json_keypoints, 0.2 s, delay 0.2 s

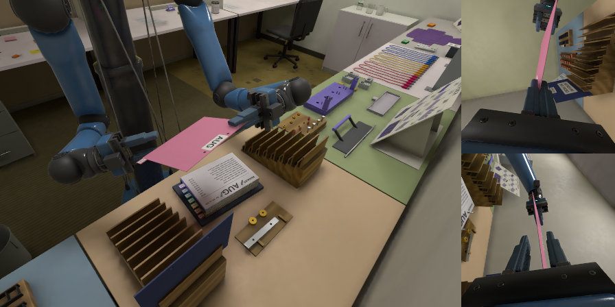R 432 -165 256, 51 82 23, -33 -6 94, 32. L 553 -15 309, -9 -99 -8, 34 5 -94, 5. Base. Camera 869 -364 656, -50 53 -68, 70 72 5
{"right": {"points": [369.9, -263.6, 227.9, 440.3, -163.0, 231.5, 422.9, -166.1, 280.6]}, "left": {"points": [563.3, 104.2, 318.6, 557.2, -14.3, 297.0, 548.9, -15.5, 320.3]}, "base": [0.0, 0.0, 0.000]}

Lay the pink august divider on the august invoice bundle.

{"right": {"points": [395.8, -222.0, 241.0, 466.4, -121.5, 244.6, 449.0, -124.6, 293.6]}, "left": {"points": [563.3, 104.4, 318.6, 556.5, -14.2, 299.3, 549.7, -15.2, 318.3]}, "base": [0.0, 0.1, 0.000]}
